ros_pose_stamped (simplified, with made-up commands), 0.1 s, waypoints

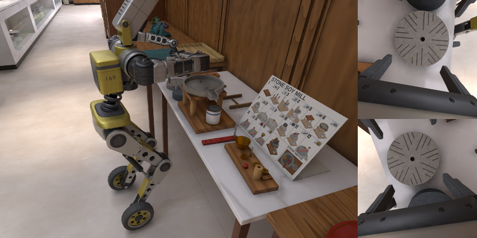R 411 168 75, 12 37 -92, 95 -31 0, 110. L 451 294 68, -12 -37 -92, -95 31 0, 110. Base. Camera -257 -1114 697, 39 74 -54, 89 -46 1
right_pose: {position: {x: 0.4107, y: 0.1681, z: 0.0747}, orientation: {x: -0.791, y: -0.578, z: -0.162, w: 0.117}}
right_gripper: {position: 0.1095}
left_pose: {position: {x: 0.4511, y: 0.2945, z: 0.0683}, orientation: {x: 0.577, y: -0.791, z: 0.117, w: 0.163}}
left_gripper: {position: 0.1097}
base: {forward: 0.0000, left: 0.0000, turn_left: 0.000}

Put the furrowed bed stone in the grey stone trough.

right_pose: {position: {x: 0.4110, y: 0.1665, z: 0.0748}, orientation: {x: -0.795, y: -0.573, z: -0.161, w: 0.118}}
left_pose: {position: {x: 0.4518, y: 0.2939, z: 0.0679}, orientation: {x: 0.579, y: -0.791, z: 0.117, w: 0.162}}
left_gripper: {position: 0.1100}
base: {forward: -0.0033, left: 0.0001, turn_left: 0.014}
